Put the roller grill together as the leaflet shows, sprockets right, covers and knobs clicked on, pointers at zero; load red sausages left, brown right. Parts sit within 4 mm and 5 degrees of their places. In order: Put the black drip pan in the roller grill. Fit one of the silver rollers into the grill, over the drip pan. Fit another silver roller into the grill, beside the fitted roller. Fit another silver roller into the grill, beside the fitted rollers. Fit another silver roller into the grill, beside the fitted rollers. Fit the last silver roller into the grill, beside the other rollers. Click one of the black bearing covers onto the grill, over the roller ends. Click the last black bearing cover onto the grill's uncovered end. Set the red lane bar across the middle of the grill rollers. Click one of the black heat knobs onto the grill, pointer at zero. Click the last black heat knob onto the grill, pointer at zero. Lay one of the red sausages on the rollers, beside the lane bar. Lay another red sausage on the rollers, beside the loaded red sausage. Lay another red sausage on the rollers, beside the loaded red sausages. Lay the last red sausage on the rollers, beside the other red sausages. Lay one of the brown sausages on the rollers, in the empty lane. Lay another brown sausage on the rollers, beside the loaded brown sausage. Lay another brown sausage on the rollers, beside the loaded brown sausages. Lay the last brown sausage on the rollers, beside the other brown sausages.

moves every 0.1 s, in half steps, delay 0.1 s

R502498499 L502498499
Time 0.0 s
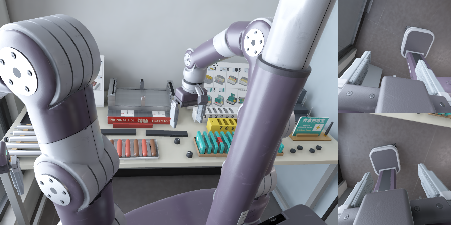C532 R527617428500600499589500545094e553526374 L414619342500600501589500545094e468525320

R502494499 L502494499
R502484499e500486500 L502484499e500486500
R502472499e500470500 L502470499e498470501
R502458499e500458500 L502458499e498458501
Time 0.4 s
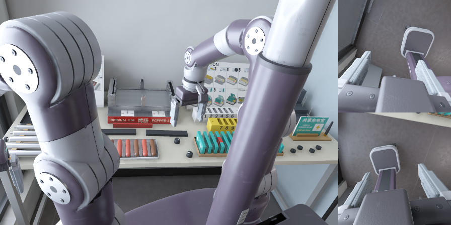C532 R527614429500600499589500545094e553523374 L414615342499600501589500545094e469522320

R501448497e501454497 L501448497e504456499
R499446498e501454497 L499446498e504456499
R500450500e501454497 L502450499e502456499
R502454499e500456500 L502454499e500456500
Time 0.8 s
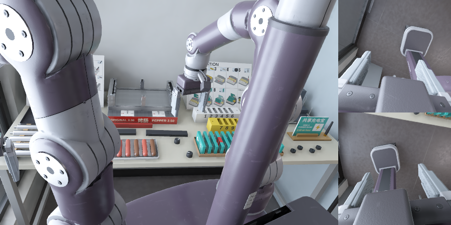C532 R526603428500600499589500545094e553514374 L414605342500600501589500545094e469513320

R502456499e500456500 L500456500e500456500
R502456499e500458500 L500456500e500458500
R502458499e500458500 L502458499e500458500
R502458499e500460500 L502458499e500456500
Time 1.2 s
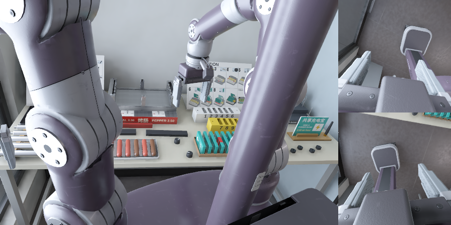C532 R527594428500600499589500545094e553505374 L414596342500600501589500545094e469503320

R500458500e500460500 L502458499e498456501
R499456498e500458500 L501456497e500456500
R501462497e499458503 L501462497e496458501
R502476499e497466505 L502474499e492464502
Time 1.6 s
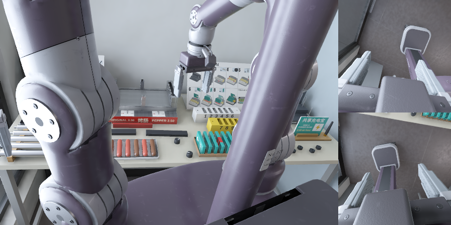C532 R526585428500600499589500545094e553496374 L414587342500600501589500545094e469494320

hold
hold
R502498499
hold
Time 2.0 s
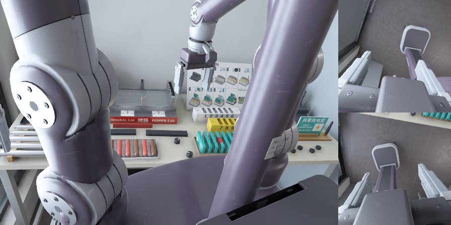C532 R526584429500600499589500545094e552494375 L414586342500600501589500545094e468492320

hold
hold
B505498498
B512495494
B521491491
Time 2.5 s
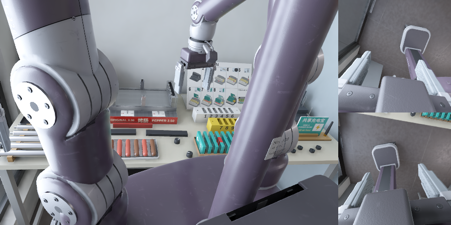C532 R527584429500600500590500544094e553494377 L414586343500600501589500545094e468492323

B529487487
B537483483
B543480480
L501498504 B550477478
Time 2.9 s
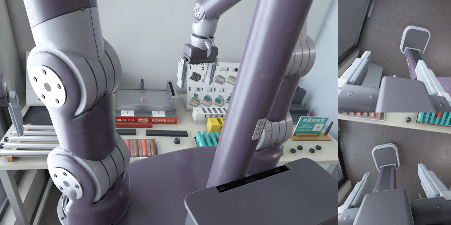C532 R531584443500600499591500541094e554494391 L415586362500600501591500541094e468492342

B555475475
B560473473
B562472472
B564470471
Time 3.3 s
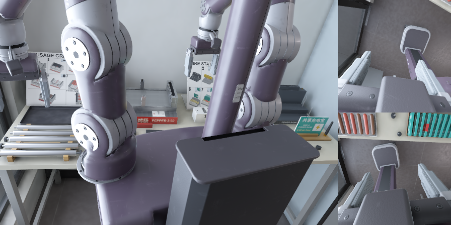C532 R538584468500600499594500534094e559494415 L417586396500600501594500535094e468492373

B565470470
B566470470
B565470471
B563471471
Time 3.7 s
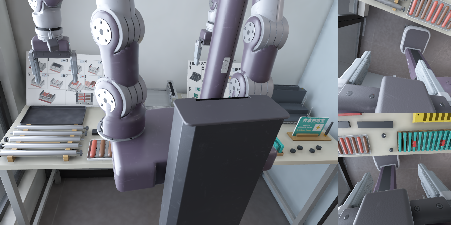C532 R550584497500600499597500526094e566494442 L423586436500600501596500526094e472492408

B559473473
B555475475
B550477478
B543480480
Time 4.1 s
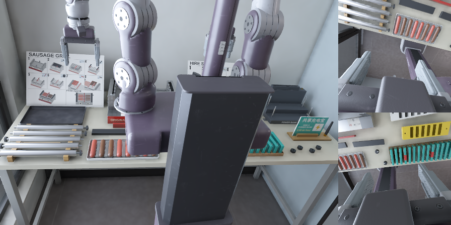C532 R563584522500600499598501518094e574494464 L431586471500600500598500519094e478492437

B536484483
B529487487
B522491490
B513494494
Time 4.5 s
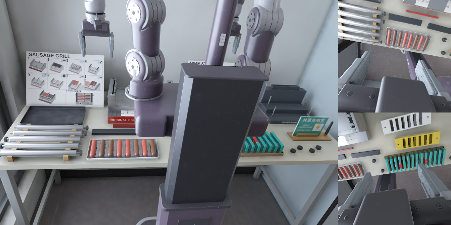C532 R571584536499600499599501514094e579494476 L437586490500600501599500514094e482492452

hold
hold
hold
hold
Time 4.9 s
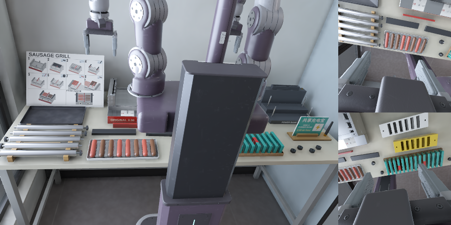C532 R573584537500600499599501513094e579494477 L438586493500600501599500514094e482492454

hold
hold
hold
hold
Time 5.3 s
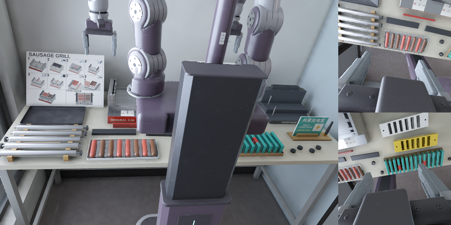C532 R572584537500600499599500513094e579494478 L438586493500600501599500514094e482492454

hold
R489514506500488500500 L487518500500510500460
R476532516500476500500 L472540505500522500460
R462546527500468500500 L459558509500530500460
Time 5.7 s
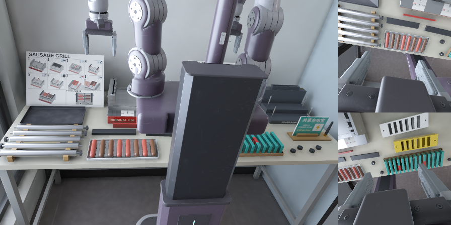C532 R571586538500600499598500518094e578495481 L436589493500600501600500509067e478493457

R455552531500464500500 L451568511500536500472
R455556529501460502500 L447572511501538502500
R457556528503460501500 L449572510501538502500
R458554528503460501500 L450570507501538502500
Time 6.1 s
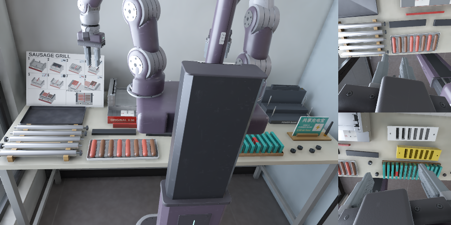C532 R562598545500600499590501543094e573499493 L426603496500600500599500484026e463498467

R458554528503460501500 L452570507501538502500
R457554528503460501500 L450570507503540501500
R457554528503460501500 L450570507503538501500
R457556528501460502500 L450570507501538502500
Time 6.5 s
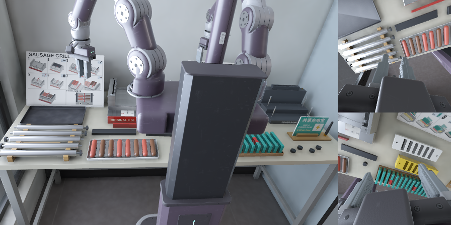C532 R553609551500600499574500567094e567506504 L415618498501600500590499457026e448507475

R458554528501460502500 L451570509501538504500
R458554528503460501500 L451570509501538504500
R460552527503462501500 L452570507501538502500
R467542523503468501500 L452570507501538502500
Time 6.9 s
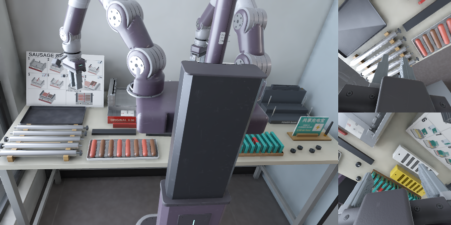C532 R544621558500600499552501586094e560516513 L405633501500600500575500434026e436520480

R476530516503476501500 L450570507501538502500
R490516507503486501500 L451570509503538501500
R498504501 L452570509503538503500
L452570507501540504500
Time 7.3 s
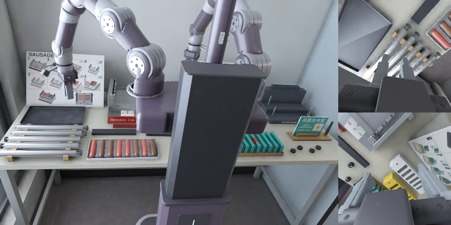C532 R540627561500600500538500592094e558519516 L394648503501600500555500416026e426535484

L450570507501540502500
L451570509501538502500
L452566509501536504500
L461554508501530504500
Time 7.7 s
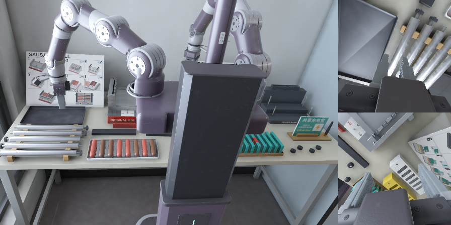C532 R540627561500600500538500592094e558519516 L383663505501600500529500404026e419552485

L472538505501522502500
L485520500
L496504499503504501500
hold
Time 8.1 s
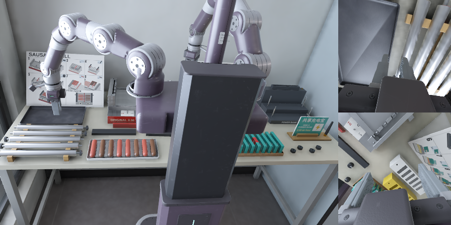C532 R540627561500600500538500592094e558519516 L378671506500600500517500401026e417560485

L502496499501500502500
hold
hold
hold
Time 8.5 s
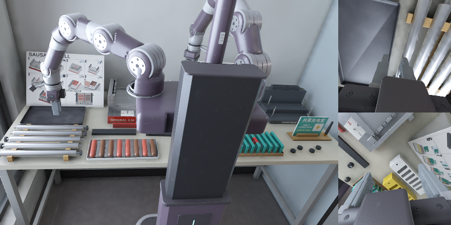C532 R540627561500600500538500592094e558519516 L378671506500600500517501401026e417560485

hold
R505498496 L503496497
hold
L503496497
hold
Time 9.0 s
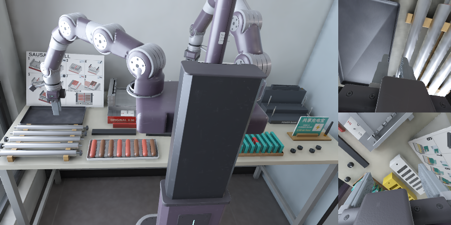C532 R540627561500600500538500592094e558519516 L378670506499600501517501401026e417559485

hold
L501530504500500500492
L499564511
L499582511
R502498499 L500574506
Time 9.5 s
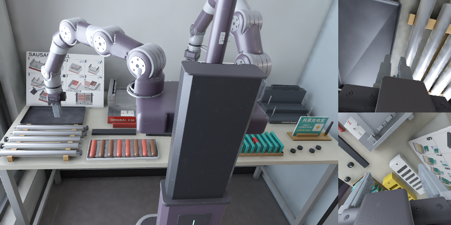C532 R540627561500600500538500592094e558519516 L378679508500600500517500401018e417570486

L503560501
L504540501
L504520499
hold
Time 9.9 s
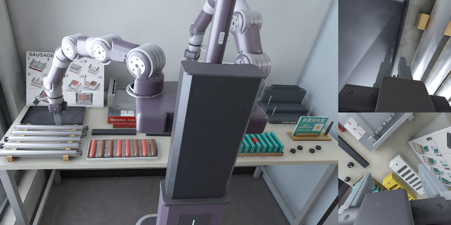C532 R540627561500600500538500592094e558519516 L378691508500600500517500401018e417580487

hold
hold
L502498499
L502498499500500500482
hold
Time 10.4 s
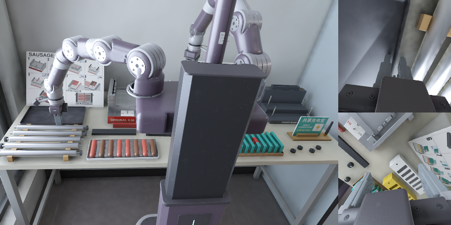C532 R540627561500600500538500592094e558519516 L378691508500600500517500401018e417581487

hold
hold
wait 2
L501472497
L504444499
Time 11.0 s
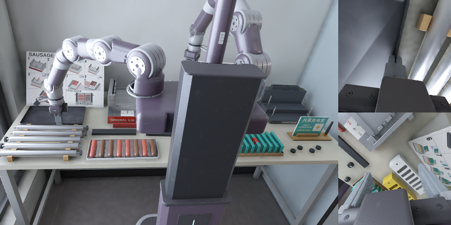C532 R540627561500600500538500592094e558519516 L378690508500600500516500401003e417579487

L503416503
L514404504503502501500
L533402513
L557412522
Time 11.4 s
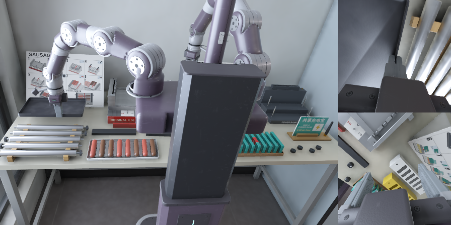C532 R540627561500600500538500592094e558519516 L381673510499600501516501401003e419560488

L572418530
L575420531
L577422530
L579428532
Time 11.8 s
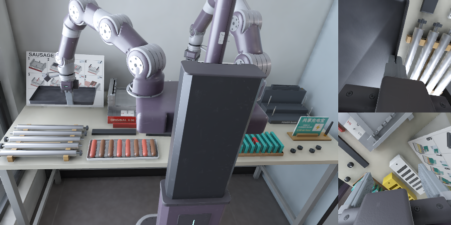C532 R540627561500600500538500592094e558519516 L396657516499600500516500401003e428542492

R503498497500500500500 L589440535
R503498497 L596456539
L599468542
L601476542
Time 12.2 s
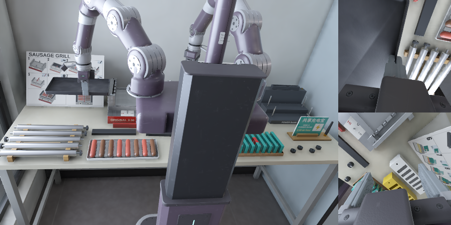C532 R540626561500600500538500592094e558519516 L415648523499600500516500401003e440531498

L603480541502502499500
L601480542
L603480541
L603478541
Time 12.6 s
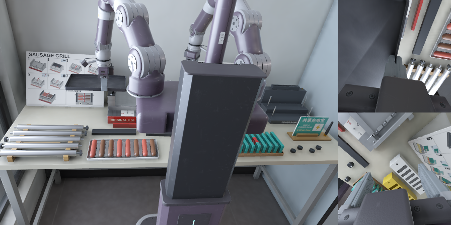C532 R540627561500600500538500592094e558519516 L436645532500600500516500401003e454526504

L603480541
L603484541
L602488543
L604492543504502499500
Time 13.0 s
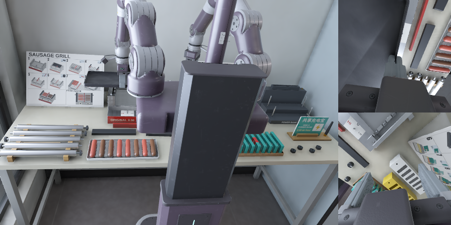C532 R540627561500600500538500592094e558519516 L457643540500600500516500401003e468524509

L604498543
L603506541
Re501504502 L599520540e562524537
L589532537
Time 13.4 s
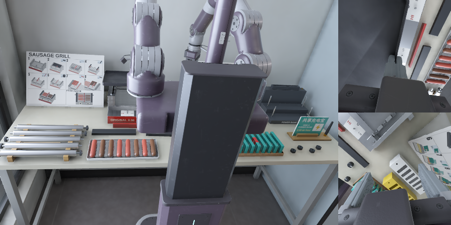C532 R540627561500600500538500592094e558519516 L478645548500600500515500401003e481527514

L569534526
L545528517
L523514507
hold
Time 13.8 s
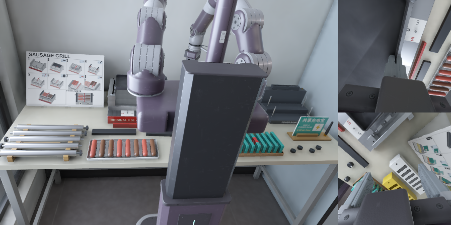C532 R540627561500600500538500592094e558519516 L489651552501600500515500401003e488533519

hold
L500496500
L500500500
L502516499
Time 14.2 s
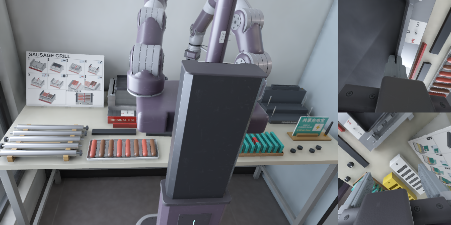C532 R540627561500600500538500592094e558519516 L489652552501600500515500401003e488533519

L502536499503502503500
L502548499
L501552497503500501500
L501552497
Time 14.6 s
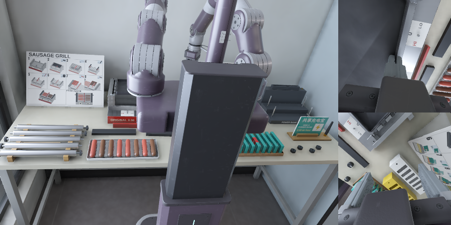C532 R540627561500600500538500592094e558519516 L490661553501600501514500401003e488541522

L499552496
L499542498
L499532498
L500516500
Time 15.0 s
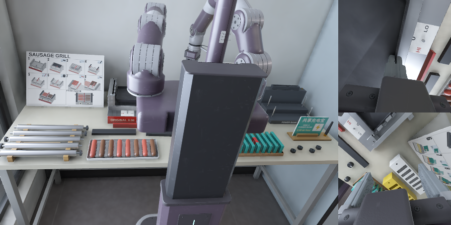C532 R540627561500600500538500592094e558519516 L489672552501600501514500401003e488550525

hold
L501496497
hold
L501498497500500500510
hold
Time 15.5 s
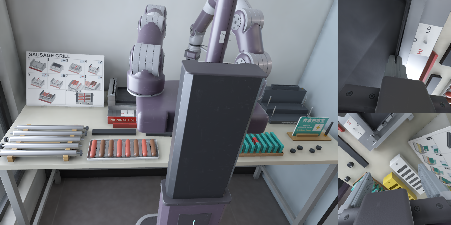C532 R540627561500600500538500592094e558519516 L489672553500600501514501401003e489551525

hold
hold
L501494497
L501472497
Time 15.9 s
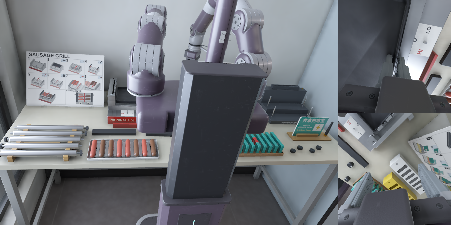C532 R540627561500600500538500592094e558519516 L489672553500600501514501401013e489550525

L501444497
L501418497
L496408493500500500522
L470428472
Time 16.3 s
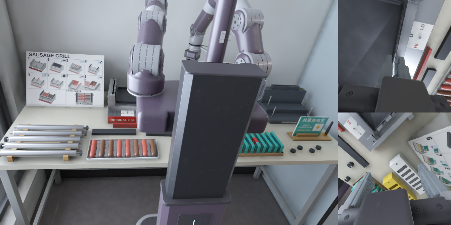C532 R540627561500600500538500592094e558519516 L489657552500600502514502401024e488537521

L438458450
L419484435
L411496431498500501500
L411498430
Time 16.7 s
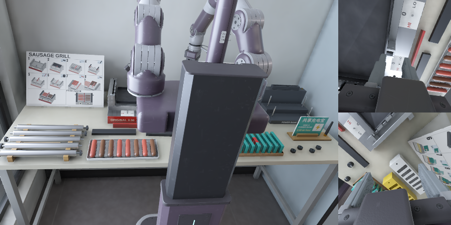C532 R540627561500600500538500592094e558519516 L474652541500600502514502401035e477530515

L411500430
L413502429499500503500
L412508427
L413512429
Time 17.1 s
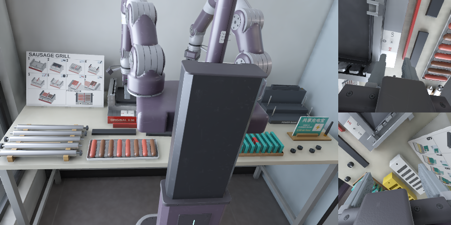C532 R540626561500600500538500592094e558519516 L455653527500600501514501401035e462528509

L413518429
L413520431
L413518431
L411518431
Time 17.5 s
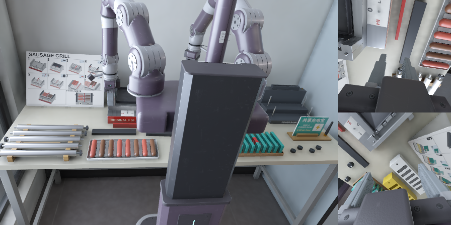C532 R540627561500600500538500592094e558519516 L437657513499600501514501401035e445532501

L411518431
L411518430
L413518429
L413518431
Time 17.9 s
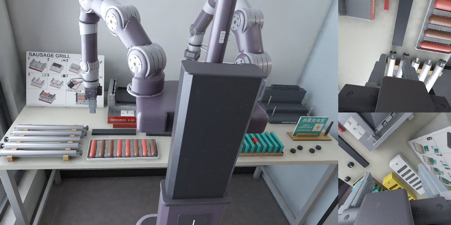C532 R540626561500600500538500592094e558519516 L418661499500600501514501401035e430536490

L413518431
L413518431
L415518428
L415518428
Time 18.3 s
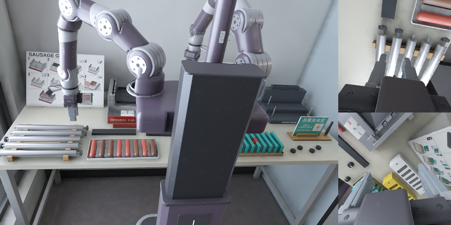C532 R540626561500600500538500592094e558519516 L399665486500600501514501401035e420542476

L418516434
L434514445
L453510458
L476504476
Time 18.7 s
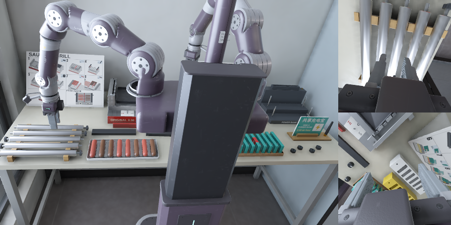C532 R540626561500600500538500592094e558519516 L385669475500600501514501401035e414548467

hold
L501498497
hold
L501504497
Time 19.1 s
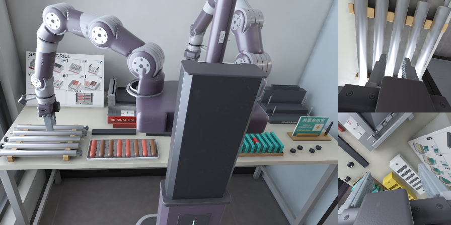C532 R540627561500600500538500592094e558519516 L384669474499600500514501401035e414549466

L500530500
L501558502500498500500
L503570501
L503566501
